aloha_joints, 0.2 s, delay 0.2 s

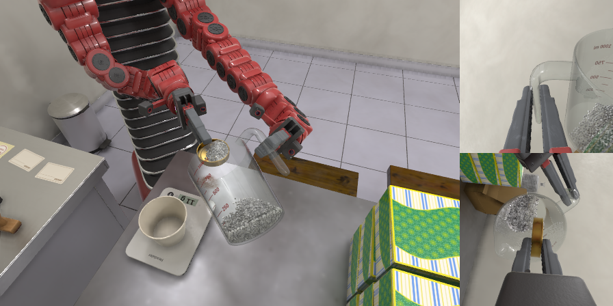R joints -17 11 -24 29 -50 -16 -101, 735 17 313, 100 2 2, -2 0 100, 13. L joints 14 25 -3 2 131 -23 5, 847 81 377, 52 -62 58, -7 -71 -70, 9. Torso joints 545. Camera 1099 -82 695, -62 25 -74, 41 91 -4
[0.247, 0.439, -0.051, 0.032, 2.286, -0.405, 0.092, 0.12, -0.289, 0.194, -0.422, 0.498, -0.874, -0.271, -1.757, 0.16, 0.545]

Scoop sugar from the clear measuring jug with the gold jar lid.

[0.245, 0.441, -0.049, 0.029, 2.295, -0.408, 0.086, 0.00, -0.464, 0.161, -0.408, 0.558, -0.895, -0.271, -1.824, 0.00, 0.545]
